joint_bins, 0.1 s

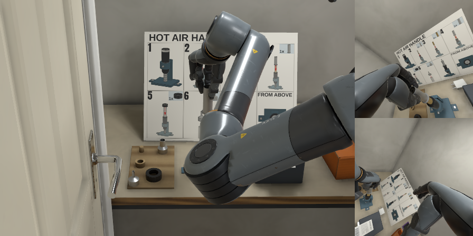R joints 91 59 -53 107 -105 95 -115, 504 -38 475, 0 0 -100, 100 0 0, 96, tips 17 -13 122, 29 106 123, 6 107 125, -18 107 121. L joints 31 48 -35 115 33 -76 41, 603 163 239, 3 1 -100, -98 19 -3, 15, tips 17 -31 124, 25 -63 125, 6 -62 125, -14 -43 56. Torso joints 765. Camera -388 891 909, 72 -46 -52, -55 -84 -1

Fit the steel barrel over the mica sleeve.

128 128 128 128 128 128 128 255 128 128 128 128 128 128 128 128 128 128 128 128 127 128 128 127 127 129 128 1 128 128 128 128 128 128 128 128 128 128 128 128 128
